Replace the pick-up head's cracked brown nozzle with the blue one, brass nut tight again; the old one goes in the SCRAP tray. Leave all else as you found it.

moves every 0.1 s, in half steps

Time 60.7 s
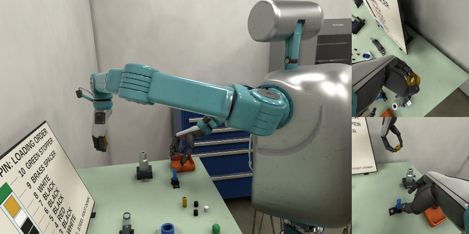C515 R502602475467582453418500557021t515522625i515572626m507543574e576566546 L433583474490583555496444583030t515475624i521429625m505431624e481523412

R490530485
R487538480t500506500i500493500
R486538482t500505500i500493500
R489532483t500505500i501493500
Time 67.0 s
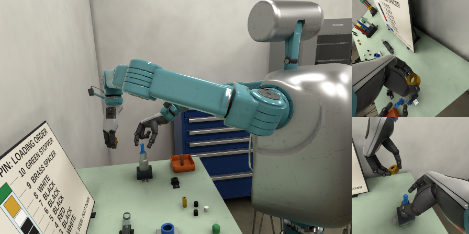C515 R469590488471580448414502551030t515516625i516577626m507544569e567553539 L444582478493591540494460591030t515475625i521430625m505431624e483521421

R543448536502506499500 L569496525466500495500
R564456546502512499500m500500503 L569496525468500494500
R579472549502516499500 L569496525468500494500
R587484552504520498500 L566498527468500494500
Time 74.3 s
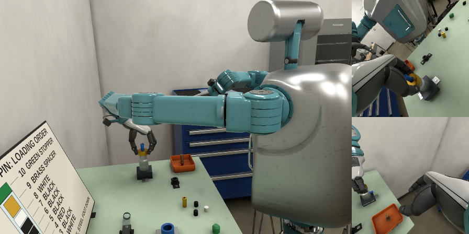C515 R516576518457583466438500578032t515514625i515579626m506543574e601545569 L468597485501600501400501507030t516476625i521430625m504432624e484543435

L502500499496530502500
Lt500480494i500511497m500502499
L501500497
hold
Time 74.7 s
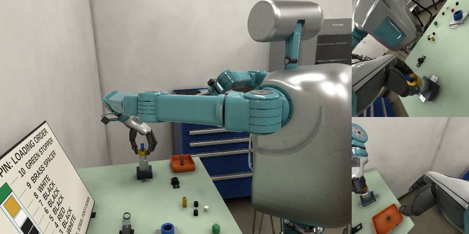C515 R516576518457583465438500578032t515514625i515579626m506543574e601545569 L468597485501600501402501520030t515477624i521431625m504432624e486543439

hold
L502498499500500500500
hold
hold
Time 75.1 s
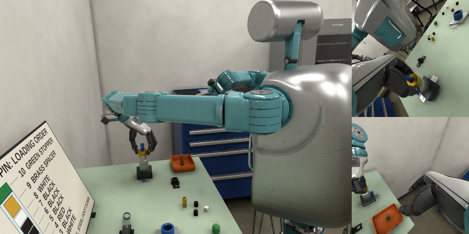C515 R516576518457583465438500578032t515514625i515579626m506543574e601545569 L468597485502600501402501520030t515477624i521431625m504432624e486543439

hold
L502500499497498504500t501482496i500509498
L502500499497494504500t501492499i500504499m500501500
L502500499497484504500t500501500i500499500m500499500
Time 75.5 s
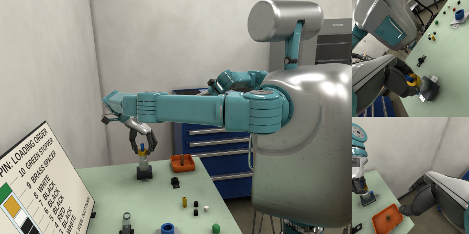C515 R516576518457583465438500578032t515514625i515579626m506543574e601545569 L468597485501600501401500517031t514478624i521431625m504432624e485543438

L502500499498470501500
L499500498498438501500t500501500i500498500m500498500
L498500496498408501500t501500500i500497500m500497500e466496394
L498500496498392501500t502502500i500496500m500495500
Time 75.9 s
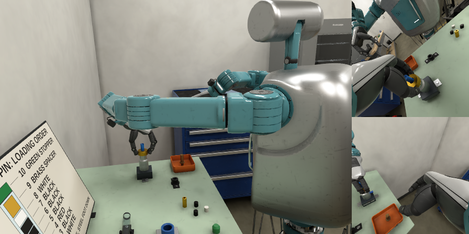C515 R516576518457583465438500578032t515514625i515579626m506543574e601545569 L469598486500600500403500477036t514481625i521429625m504430624e481543425

L499500498500386500500t502503499i500495500m500494500e479488371
L497498499501386502500t501503500m500495501
L497498499501388502500t500501500
L500498500503398501500e506464420
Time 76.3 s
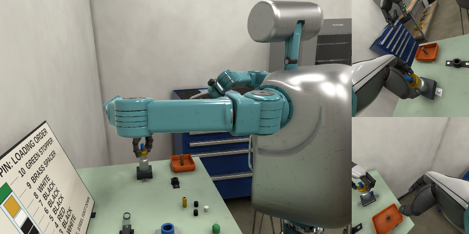C515 R516575518457583465438500578032t515514625i515579626m506543574e601545569 L468598485499600498449498414044t515483624i521424625m504424625e478540401

L500500500503410501500
L500498500503418501500e509454464
L500500500502424499500
L502498499502430499500e506474486
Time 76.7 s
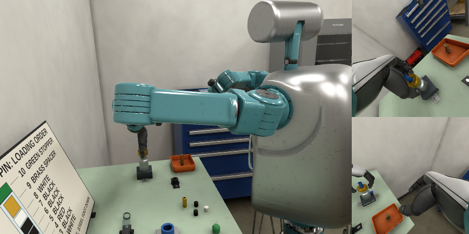C515 R516576518457583465438500578032t515514625i515579626m506543574e601545569 L468598485500600499515499401044t515483624i521424625m504424625e480531393

L502498499502430499500e501502497
L502500499500420500500
L498500501500410500500
L497496504501402502500
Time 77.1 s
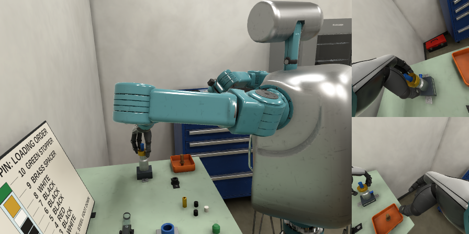C515 R516576518457583465438500578032t515514625i515579626m506543574e601545569 L468598485501600499568499427044t515483624i521424625m504424625e480531395

L499498503501394502500
L499500503501390502500
L498500501501388502500
L500502500498388501500e511502605
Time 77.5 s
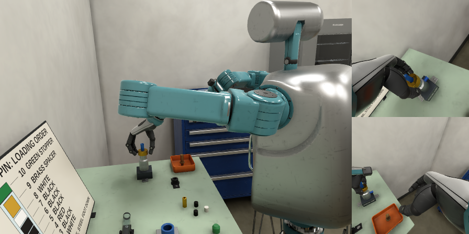C515 R516576518457583466438500578032t515514625i515579626m506543574e601545569 L468597485500600501599500487044t515483624i521424625m504424625e479532411

L502500499497388499500
L503500501497388499500e523500594
L504502500497390499500e532482594
L502500499498390501500e538470588
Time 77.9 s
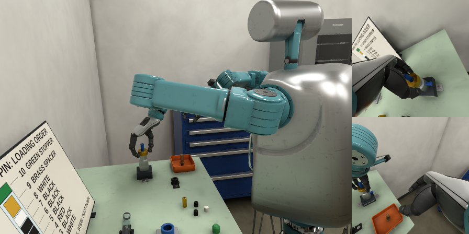C515 R516576518457583466438500578032t515514625i515579626m506543574e601545569 L468598485500600500571500571044t515483624i521424625m504424625e484531431

L500498500498388501500e540480578
L500498500500388500500e531508565
L501498502500392500500
L500502500500424500500
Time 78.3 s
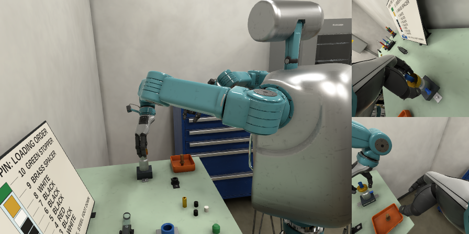C515 R516576518457583466438500578032t515514625i515579626m506543574e601545569 L469597485500600500507500600044t515483624i521424625m504424625e490531445

L500502500500466500500
L500500500
hold
Lt500498500m500501500
Lt500492500i500506500m500507500
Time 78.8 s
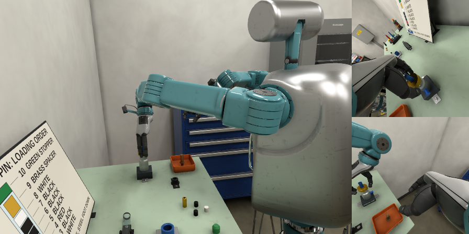C515 R516576518457583465438500578032t515514625i515579626m506543574e601545569 L469597485500600500492500600044t515483624i521424625m504424625e491533446

Lt500492500i500508500
Lt500494499i500503500m500501500
Lt501488498i500506499m500502499
Lt502481495i499510497m500503498
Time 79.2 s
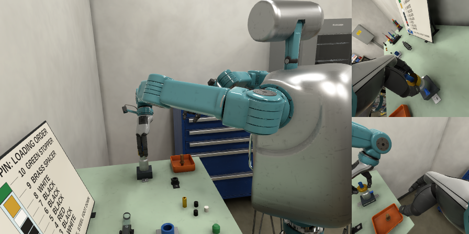C515 R516576518457583465438500578032t515514625i515579626m506543574e601545569 L469597485500600500492500600034t515477624i521428625m504429625e491533446

L500500500500502500500i499511497
L499500498500534500500t501481495i499513497m501505499e497478490
L499500498500578500500
L498500496500604500500
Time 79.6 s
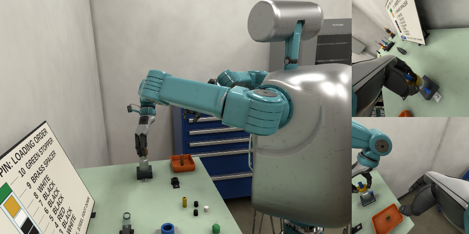C515 R516576518457583465438500578032t515514625i515579626m506543574e601545569 L468598485500600500519500598030t515475624i521429625m504432624e490530444

L499500498500612500500t502482495m500504499
L499500498500612500500e481460440
L497500499500612500500
L497500499500612500500e481468424
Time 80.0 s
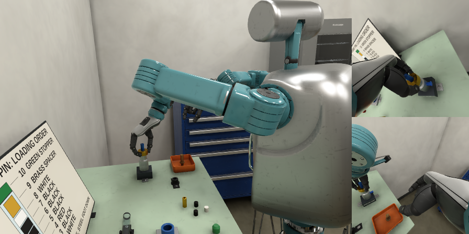C515 R516575518457583465438500578032t515514625i515579626m506543574e601545569 L468598485500600500579500561030t515476624i521429625m504432624e486522432

L498500501500614500500
L498500501501614497500
L498500501501612497500e477520390
L499500503502610499500
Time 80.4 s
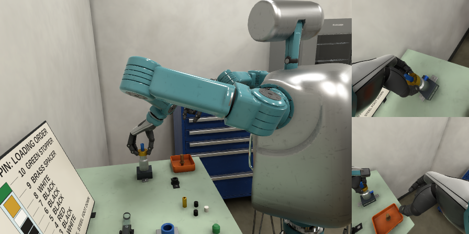C515 R516576518457583465438500578032t515514625i515579626m506543574e601545569 L468598485500600499596499473030t515475624i521429625m504432624e481521411

L501500502502610499500e491534403
L501500502500600500500
L501500502500586500500
L501500502500576500500
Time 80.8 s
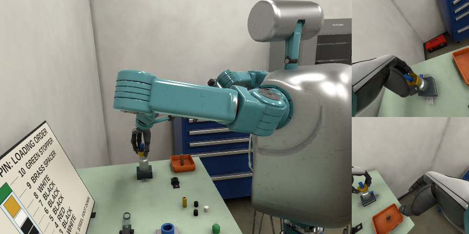C515 R516575518457583465438500578032t515514625i515579626m506543574e601545569 L468598485500600499554499416030t515475624i521429625m504432624e481525396

L501500502502572499500
L502500504502570499500e496530488
L502500504500568500500e492550497
L501500502498570501500
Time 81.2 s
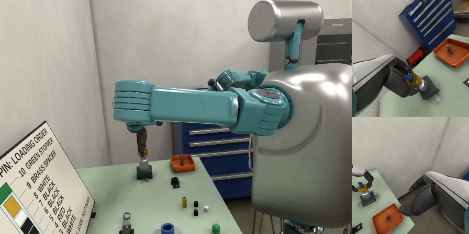C515 R516576518457583466438500578032t515514625i515579626m506543574e601545569 L468598485500600500512500401030t514476624i521429625m504432624e480531393

L503500501498576501500
L503500501499584498500
L503500501499594498500
L504500503500606500500e496526589
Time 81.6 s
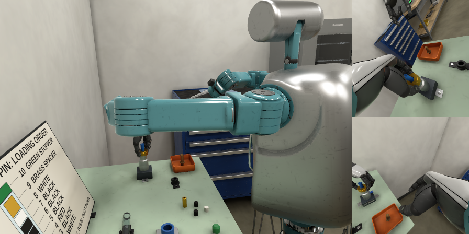C515 R516576518457583466438500578032t515514625i515579626m506543574e601545569 L468598485500600500449500414030t515476624i521429625m504432624e478540401

L505500502500612500500
L504500500498614501500e513510626
L504500500498616501500
L504500500498616501500
